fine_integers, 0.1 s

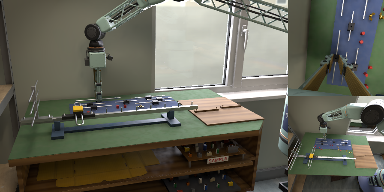R 932 -527 852, 0 0 -100, -3 100 0, 23. Base. Camera 1046 933 1293, -23 -93 -29, -97 24 0
93161,-52716,85156,401,-31410,-37,2269,0,0,0

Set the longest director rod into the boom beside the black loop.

93198,-51717,86956,812,-31402,-37,0,0,1,0
